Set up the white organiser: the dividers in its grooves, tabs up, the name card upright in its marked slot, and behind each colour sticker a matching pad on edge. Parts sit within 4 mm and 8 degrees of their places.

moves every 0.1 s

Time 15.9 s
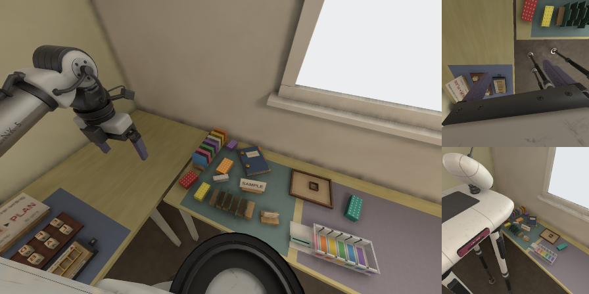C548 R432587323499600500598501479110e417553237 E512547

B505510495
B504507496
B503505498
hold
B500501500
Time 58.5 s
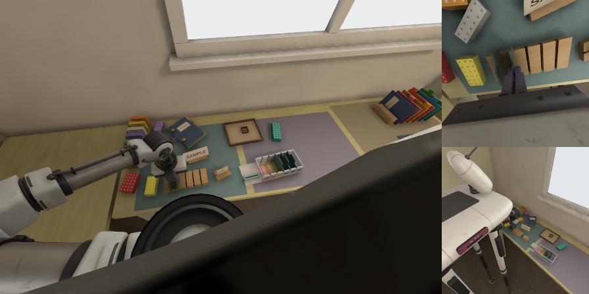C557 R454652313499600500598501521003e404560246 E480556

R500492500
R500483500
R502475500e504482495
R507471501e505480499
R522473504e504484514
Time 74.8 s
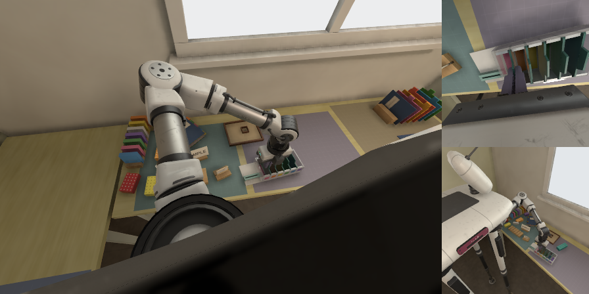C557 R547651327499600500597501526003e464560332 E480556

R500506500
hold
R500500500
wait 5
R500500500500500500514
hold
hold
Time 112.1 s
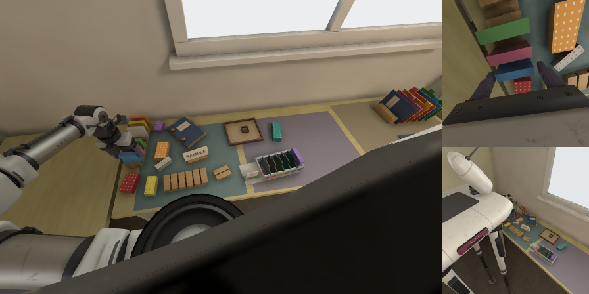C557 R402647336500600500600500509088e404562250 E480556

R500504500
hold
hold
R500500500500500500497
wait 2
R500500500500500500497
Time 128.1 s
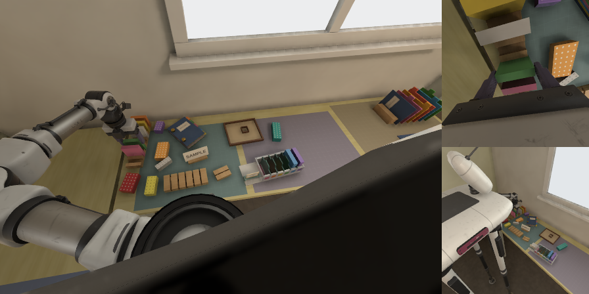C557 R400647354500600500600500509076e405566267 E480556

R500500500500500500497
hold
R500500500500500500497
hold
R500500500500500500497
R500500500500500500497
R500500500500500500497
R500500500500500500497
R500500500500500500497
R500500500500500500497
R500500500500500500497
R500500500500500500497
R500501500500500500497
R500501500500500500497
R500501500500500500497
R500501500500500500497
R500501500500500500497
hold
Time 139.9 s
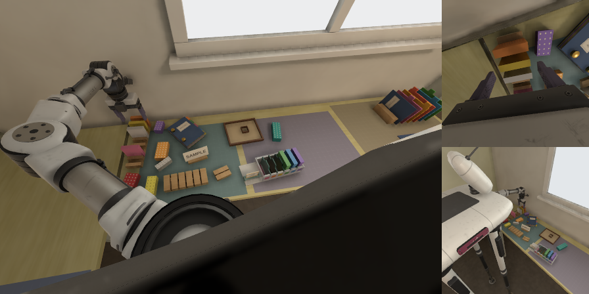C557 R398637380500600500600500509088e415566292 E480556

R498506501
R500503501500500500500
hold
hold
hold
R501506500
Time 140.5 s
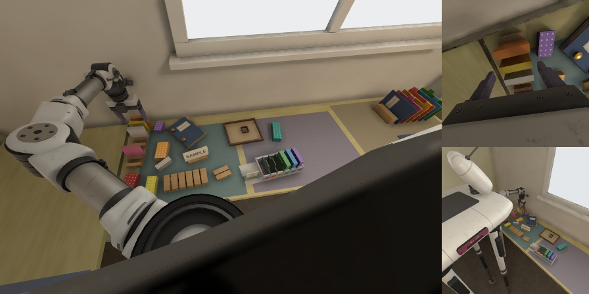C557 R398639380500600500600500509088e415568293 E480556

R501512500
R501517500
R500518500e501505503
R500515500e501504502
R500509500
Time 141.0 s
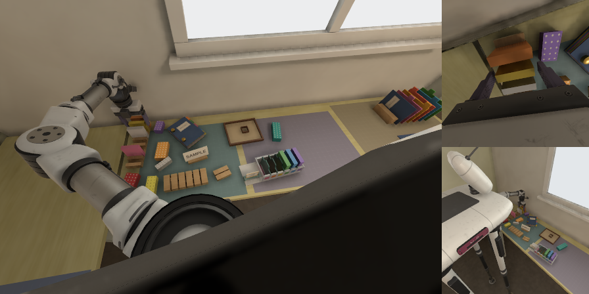C557 R398647380500600500600500509088e415571294 E480556

hold
hold
R500500500500500500497
R500500500500500500497
hold
R500499500500500500497
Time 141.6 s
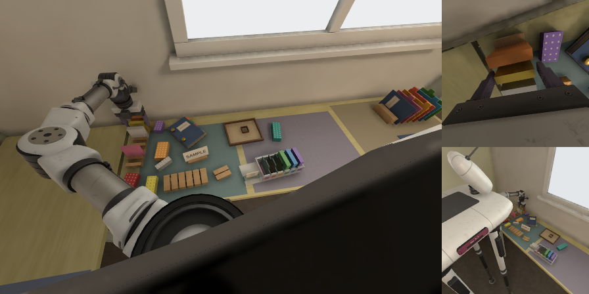C557 R398647380500600500600500509085e415572294 E480556

R500499500500500500497
hold
R500500500500500500497
hold
R500500500500500500497
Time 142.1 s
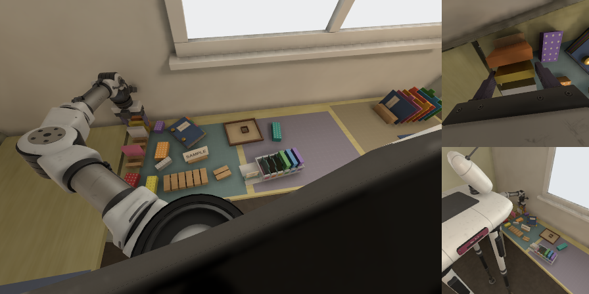C557 R398647380500600500600500509076e415571294 E480556

hold
R500500500500500500497
hold
R500500500500500500497
hold
R500501500500500500497
R500501500500500500497
R500500500500500500497
R500500500500500500497
R500500500500500500497
R500499500500500500497
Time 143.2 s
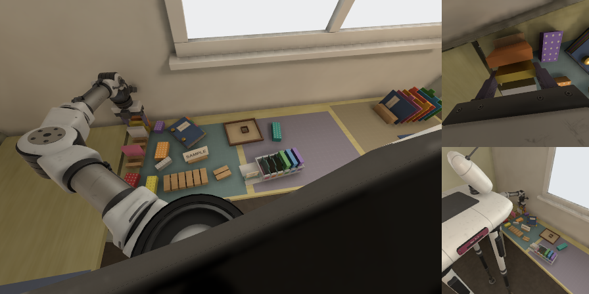C557 R398647380500600500600500509072e415571294 E480556

R499492500500500500497
R499482500500500500497
R499467500500500500497
R502456500500500500497e501476496
R511453497500501500497e500471493
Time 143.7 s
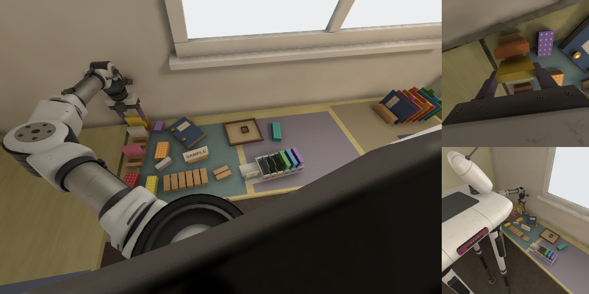C557 R398637380500600500600500509072e415565293 E480556

R522459493500504500497e498473488
R535470489500507500500e496478483
R545481485500508500500e496481483
R551490484500510499500e497484485
R553494484500512499500e498488489
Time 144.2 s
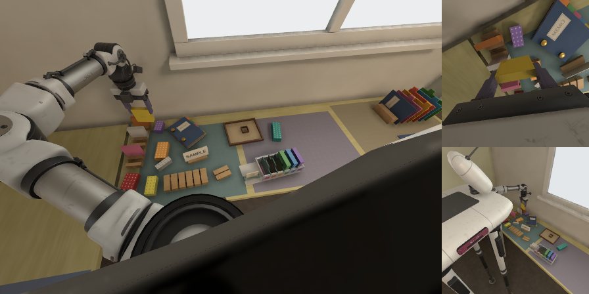C557 R417621374499600501600501496072e413553285 E480556

R553497483499513499500e499491492
R553499483499513499500e501491495
R553500483500513499500e502492498
R553500484500514499500e502494500
R553500483500515500500e503495504
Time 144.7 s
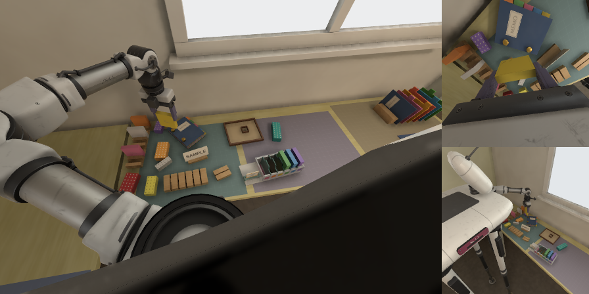C557 R445620366500600500596500472072e414549282 E480556

R553500483500515500500e505495507
R553499484500515499500e506496510
R552500484499516499500e503508513
R553500483500516500500e503515517
R552500483500516500500e507510520
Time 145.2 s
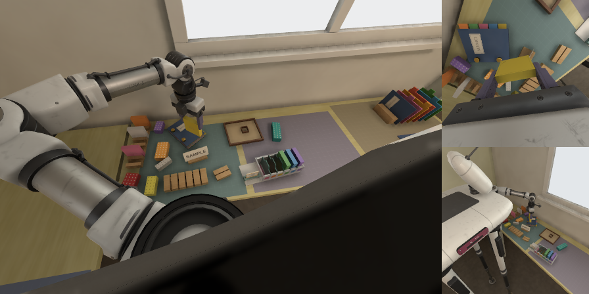C557 R473620357500600500584500447072e416550288 E480556

R552499484500516500500e512501522
R553500484500516499500e516498525
R553500483500515499500e519499527
R552500483500515499500e521499528
R552500483500515500497e526499531
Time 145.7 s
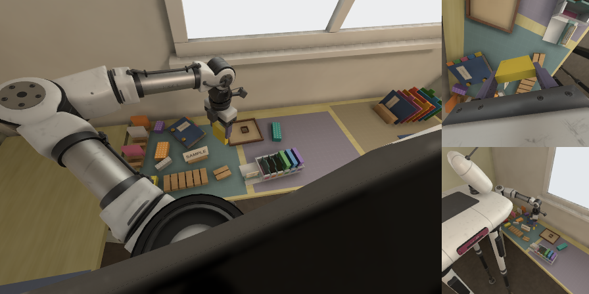C557 R498620349500600500568500427072e425550301 E480556

R552500484500515500497e529499532
R552500483499514500497e531499532
R552500483499514499497e535499531
R552500484500513499497
R552501484500512500497
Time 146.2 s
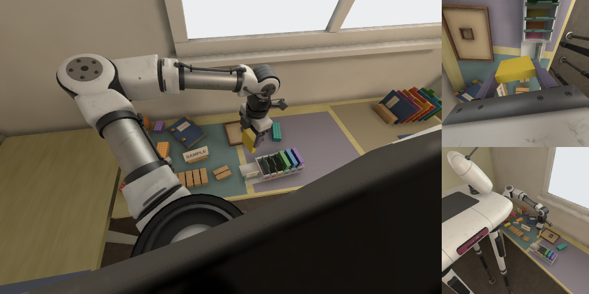C557 R529620339500600500544500410072e442549318 E480556

R552502483500512500497
R551505483500511500497e546501525
R547510485500509499500e544503521
R540513488500507499497
R526515492500505500497
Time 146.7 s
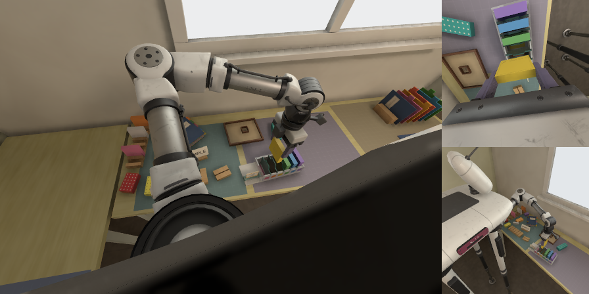C557 R554624331500600500527500404072e465551331 E480556

R513513496
R504509498500500499497
R500504499500500499497
R499501500500500500497
hold
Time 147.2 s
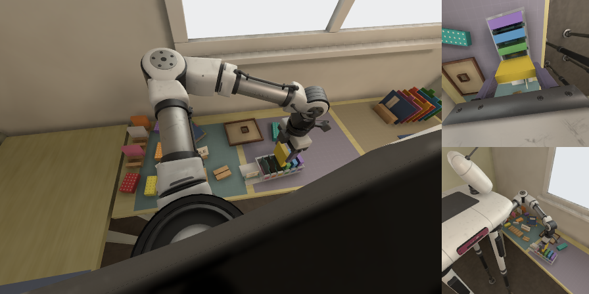C557 R557628330500600500525500403072e469554332 E480556

R500500500500500500497
R500500500500500500497
R500501500
R500507501500500500497
R500515501500499500497
R500523500e503509503
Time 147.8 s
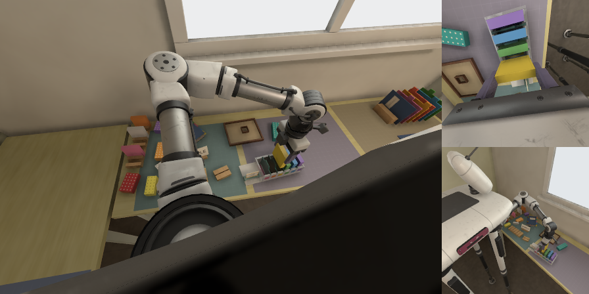C557 R557633330500600500527500404072e469556333 E480556

R500528500e504510503
R500528500
R501526500
R500521499
R500517499
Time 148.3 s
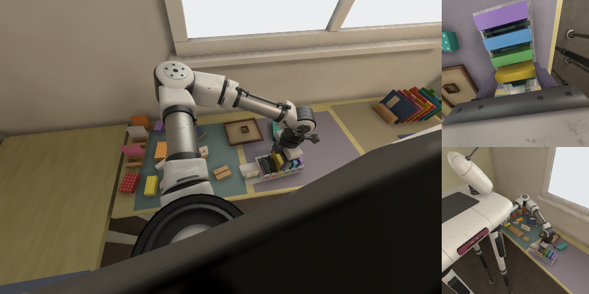C557 R557646330500600500527500404072e471562335 E480556

R500511500
R500506500500500500497
R500503500500500500497
R500501500500500500497
hold
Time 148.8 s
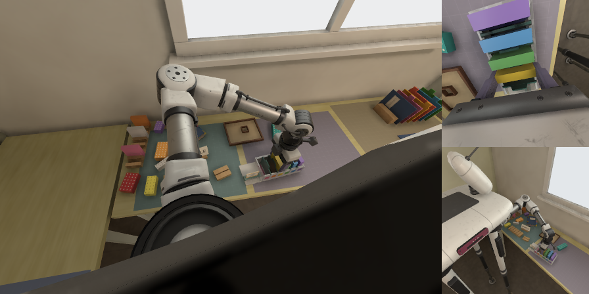C557 R557648330500600500527500404072e472564335 E480556

hold
hold
hold
R500501500500500500516
hold
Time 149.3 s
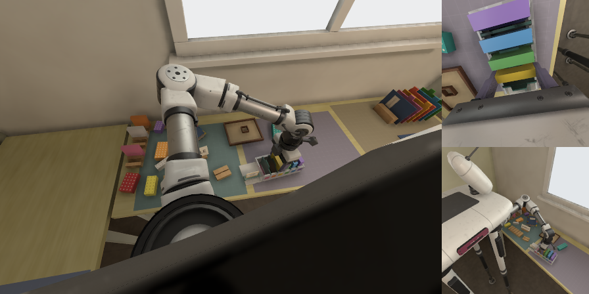C557 R557648330500600500527500404072e472564335 E480556

hold
hold
hold
hold
R500495500
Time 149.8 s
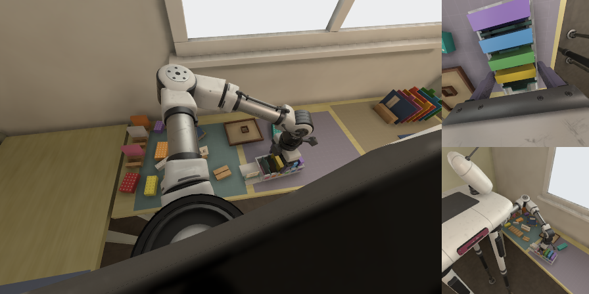C557 R557648330500600500527500404088e472564335 E480556

R500487500e498489498
R497480502
R492476503500499500500
R480478507500497499500
R465482513501494498500
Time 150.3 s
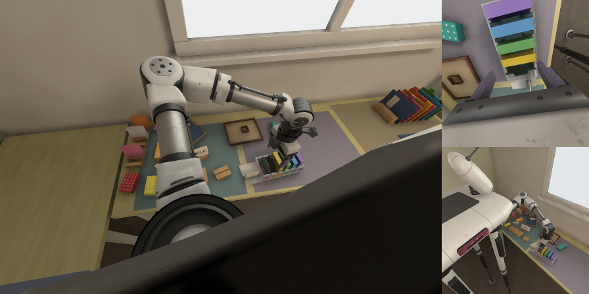C557 R551637332501600500529500404088e466558333 E480556

R453488518501491498500e450490478
R448493519500489498500e447492473
R447496520501488497500e449495469
R448498520501488497500e452499467
R447498520502487497500e457499465
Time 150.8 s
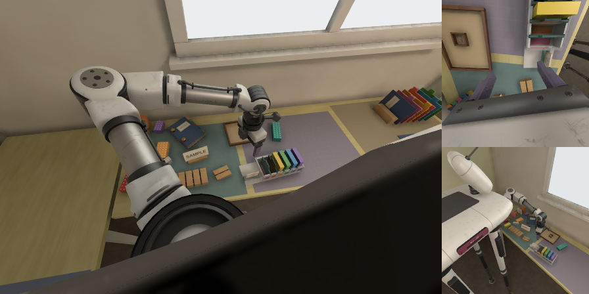C557 R527635342505600502546500411088e439555318 E480556

R448499520502486497500e460500464
R447499520502486497500e464501463
R447499520502485498500e467502463
R447498521502485498500e472501464
R447498521503484498500e476503466
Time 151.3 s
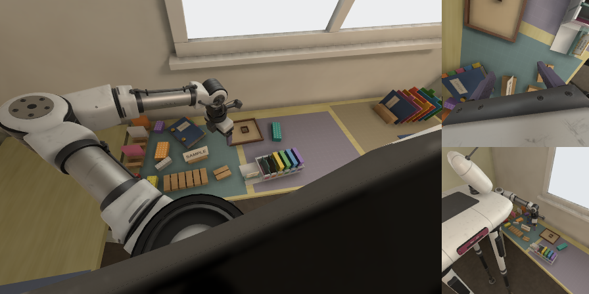C557 R496634353509599509570500429088e421556299 E480556

R447498521503484498500e479502467
R447499521503484498500e482502469
R447499521503484498500e485503472
R447499520504484498500e487505474
R447499520504484498500e489505477
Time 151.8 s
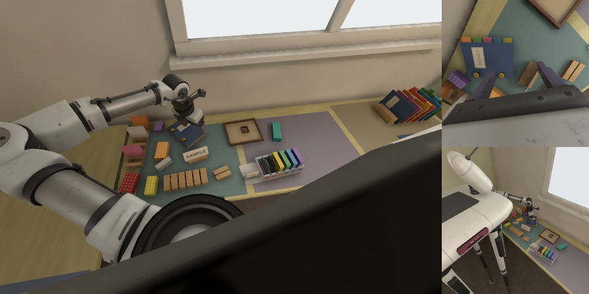C557 R468633364510598518588500452088e411558283 E480556

R446499521504484498500e491505480
R446498521503484499500e494504486
R446498521503485499500e495505488
R446498521504485500500e496506491
R446499521504486500500e497506494
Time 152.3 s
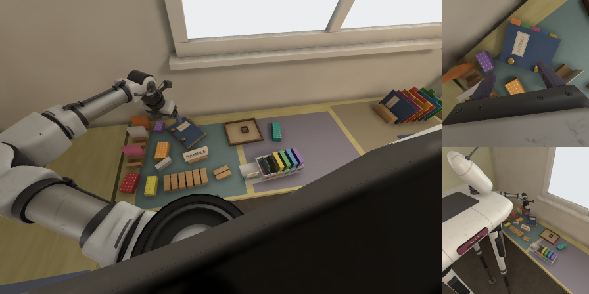C557 R439632375506596526598500478088e408561276 E480556

R446499521504486500500e498506497
R446499520503487500500e499507500
R446500520503488500500e500509503
R446502520503488500500e502508509
R448506519503489501500
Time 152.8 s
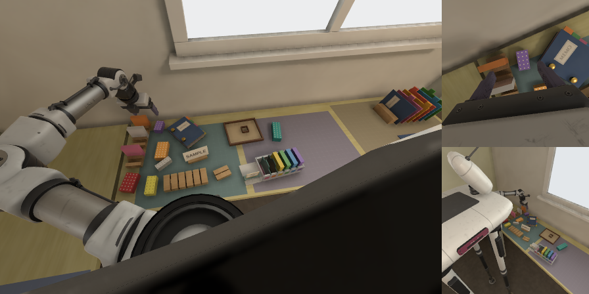C557 R410632385500595532600499501088e408565277 E480556

R453510518503491501500
R465513514502494501500
R480514508
R493512504
R498507501
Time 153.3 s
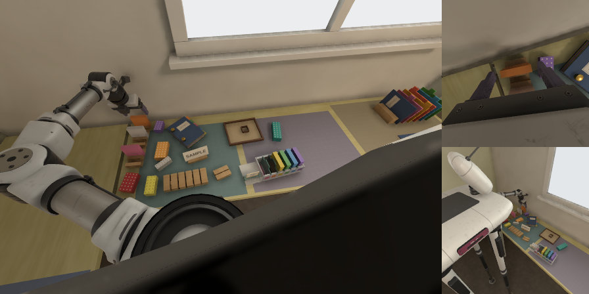C557 R397638390497594534600500508088e409572282 E480556

R500503500500499500500
hold
R500500500500500500500
R500500500
hold
R500503499
R500508499e500500500
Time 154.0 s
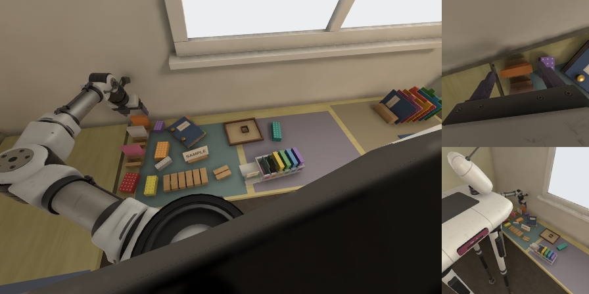C557 R397638390497594534600500509088e409572282 E480556

R500514499
R500516500
R500516499
R500510500
R500506500
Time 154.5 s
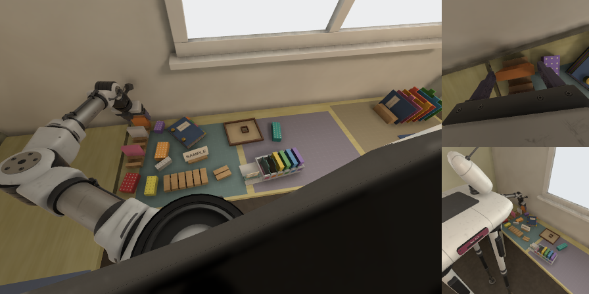C557 R397646390497594534600500509088e409576282 E480556

hold
hold
R500499500500499500497
R500499500500499500497
R500500500500500500500
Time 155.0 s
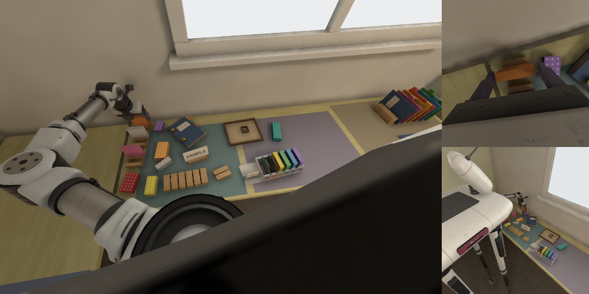C557 R397646390497594534600500510088e409576282 E480556

hold
R500500500500500500497
R500500500500500500497
R500500500500500500497
R500500500500500500497
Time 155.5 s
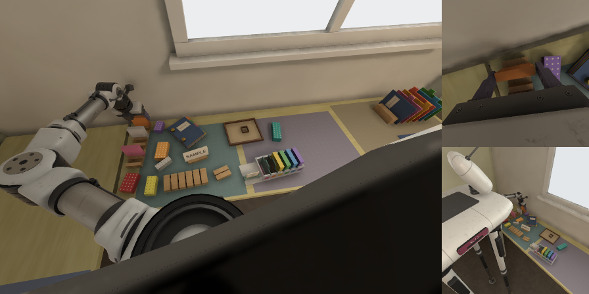C557 R397647390497594534600500509081e409576282 E480556

R500500500500500500497
R500500500500500500497
R500500500500500500497
R500500500500500500497
R500500500500500500497
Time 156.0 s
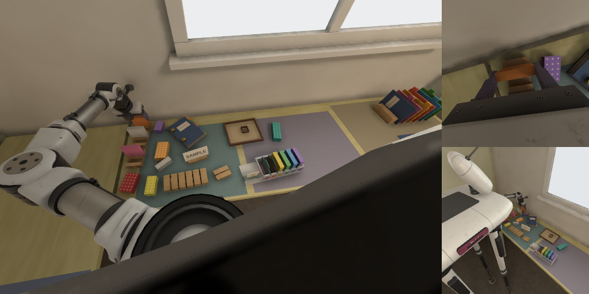C557 R397647390497594534600500509073e409576282 E480556

R500500500500500500497
hold
R500500500500500500497
R500500500500500500497
R500500500500500500497
R500500500500500500497
R500500500500500500497
R500500500500500500497
R500498500500500500497
R500492500500500500497
R501483500500500500497
R503476499500501500497e499486495
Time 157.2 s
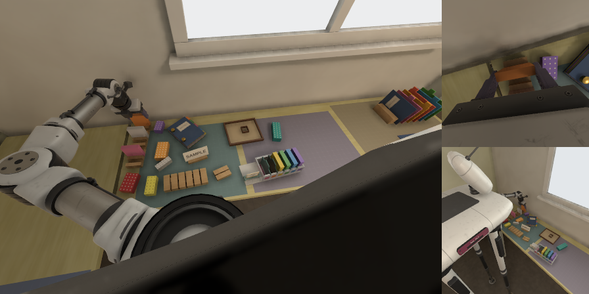C557 R397642390497594534600500509072e409575282 E480556

R509472496500502500497e498483493
R523474491500504500497e497481488
R539481485500507500497e496482484
R548486481500509500497e496484483
R551489480500511499497e496488482
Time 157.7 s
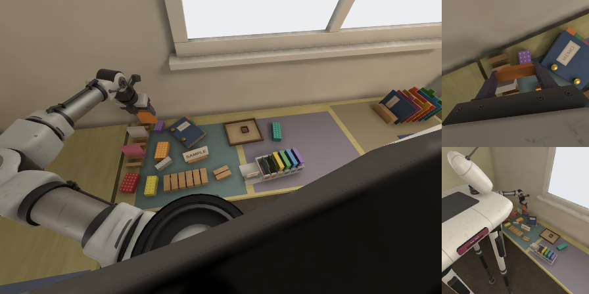C557 R414631383500594534600501498072e407565275 E480556

R553493480500512499497e497492486
R553494480500513499497e498493489
R553496479500514500500e499494492
R553496479500515500497e499494493
R553495480500515499497e500495497
